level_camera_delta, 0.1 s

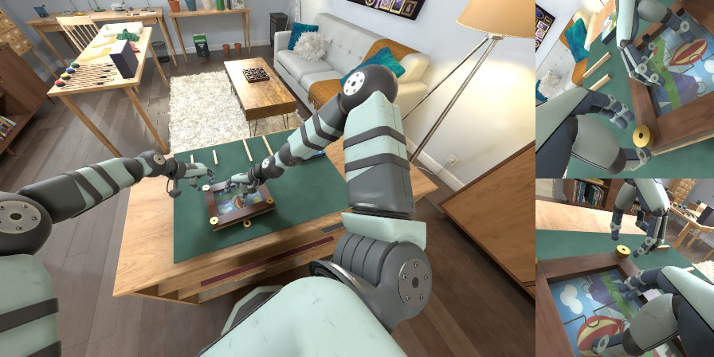R -117 554 347, -29 90 -33, -80 -3 61, 60, tips 13 3 104, 20 76 105, 5 76 105, -8 34 55. L -229 527 379, 1 100 0, -72 1 -69, 35, tips 13 -15 104, 20 -64 105, 5 -64 105, -8 -34 55. Base. Head -34 52. Camera 600, 0 79 61, 100 0 0

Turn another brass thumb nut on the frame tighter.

R504510499498500496498t500500500i500500500m497496501r500501500 L500501501500500500503t500501500i500499500m500498500r500500500 B500500500
